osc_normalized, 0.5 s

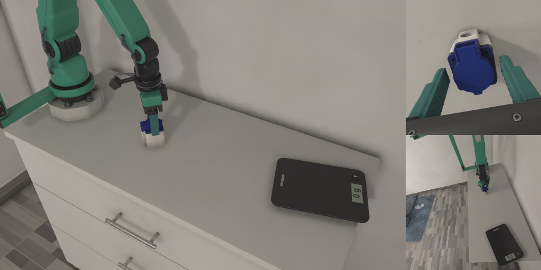R 330 -18 66, -1 0 -100, -73 68 0, 63. Camera 877 -633 679, -41 66 -63, 85 52 -1

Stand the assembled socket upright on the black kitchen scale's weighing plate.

[0.001, 0.000, -0.188, 0.004, -0.001, 0.000, -0.14]
